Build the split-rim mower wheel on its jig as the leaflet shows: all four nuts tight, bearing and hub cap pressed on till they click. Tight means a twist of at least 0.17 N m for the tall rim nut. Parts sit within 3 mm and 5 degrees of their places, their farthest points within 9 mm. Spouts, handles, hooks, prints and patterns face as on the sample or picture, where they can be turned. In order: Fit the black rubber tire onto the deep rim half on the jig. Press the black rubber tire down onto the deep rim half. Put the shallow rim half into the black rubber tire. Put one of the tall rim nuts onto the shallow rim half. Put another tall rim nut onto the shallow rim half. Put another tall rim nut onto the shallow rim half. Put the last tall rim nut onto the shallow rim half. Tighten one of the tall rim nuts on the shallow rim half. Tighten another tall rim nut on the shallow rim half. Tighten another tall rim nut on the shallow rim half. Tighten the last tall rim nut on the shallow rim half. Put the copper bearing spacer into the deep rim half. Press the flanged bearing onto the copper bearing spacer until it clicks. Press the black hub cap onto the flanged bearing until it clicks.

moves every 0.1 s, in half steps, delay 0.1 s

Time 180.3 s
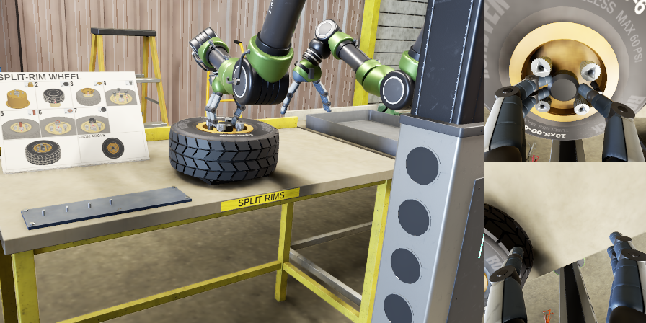C516 R554560619506600506597493523126t500425646i512574647m488574647e608533550 L491569590500600500584500554039t500528644i512472646m488470646e513527503

L498526499
Li500526492m500527492
hold
hold
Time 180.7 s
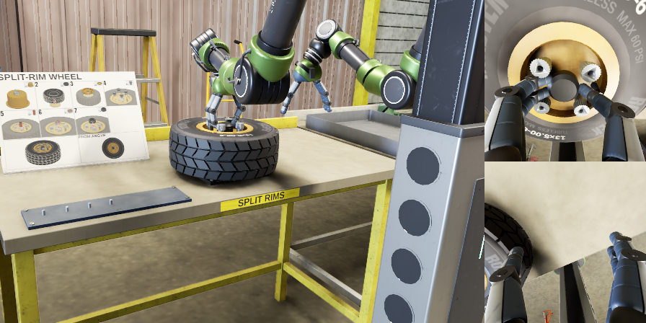C516 R554560619506600506597493523126t500425646i512574647m488574647e608533550 L491570590499600501584500555039t500528644i512473645m488470646e512527503

L498512499t500475491i500520495m500521495
L498500499t500491498i500507499m500507499
L498498499t500501500i500499500m500499500
L497492498t500502500i500498500m500498500
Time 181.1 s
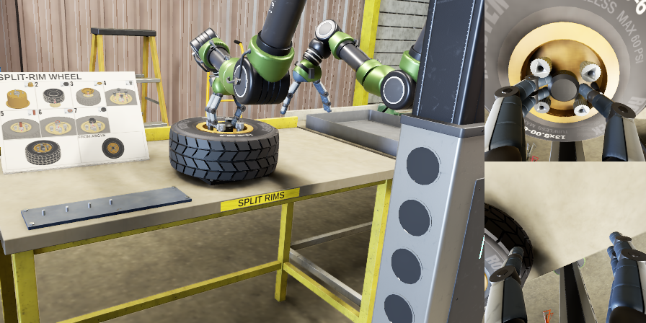C516 R554560619506600506597493523126t500425646i512574647m488574647e608533550 L491570590499600500584501555041t500529644i512472646m488470646e512527503

L492468497t500503500i500497500m500497500
L482438498t500503500i500496500m500496500
L452414498t500505500i500493500
L417404498t500505501i500492501
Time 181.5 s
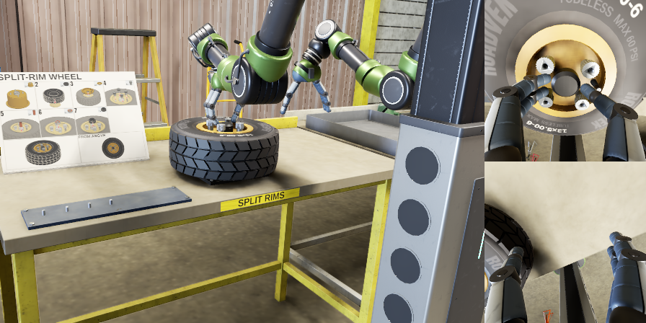C516 R554560619506600506597493523126t500425646i512574647m488574647e608533550 L490565590500600500584500554048t500532644i512469646m488466646e512527503

L393408494
L387412493i500498501
L394418493
L411430492i500501500
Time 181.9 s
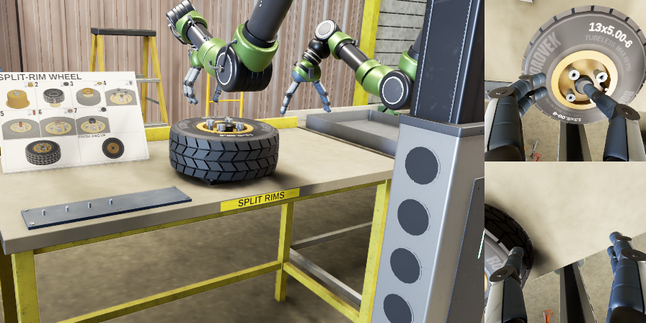C516 R554560619506600506597493523126t500425646i512574647m488574647e608533550 L473550589500600500584500554056t500537645i512463647m488465646e503521509

L442452495
L472474496
hold
hold
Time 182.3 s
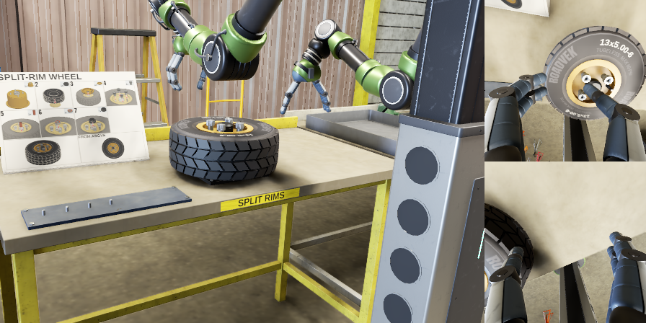C516 R554560619506600506597493523126t500425646i512574647m488574647e608533550 L463542589500600500584500554056t500537645i512464647m488465646e496516512

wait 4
L504500498
hold
hold
hold
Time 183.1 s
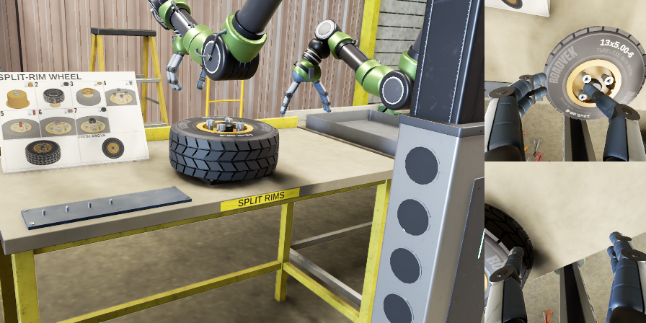C516 R554560619506600506597493523126t500425646i512574647m488574647e608533550 L463542589500600500584500554056t500537645i512464647m488465646e496516512

hold
hold
hold
hold
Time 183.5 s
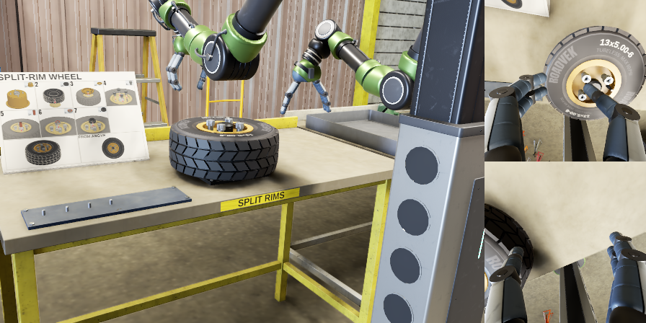C516 R554560619506600506597493523126t500425646i512574647m488574647e608533550 L463542589500600500584500554056t500537645i512464647m488465646e496516512

hold
hold
hold
hold
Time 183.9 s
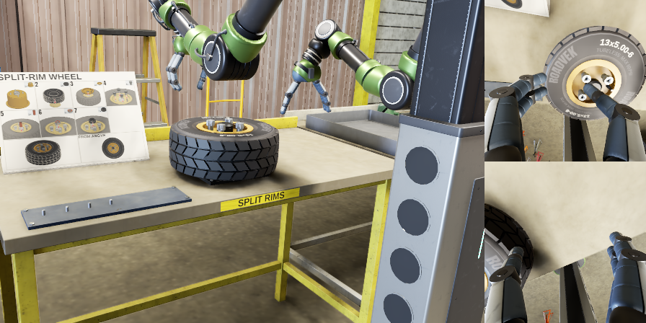C516 R554560619506600506597493523126t500425646i512574647m488574647e608533550 L463542589500600500584500554056t500537645i512464647m488465646e496516512

done
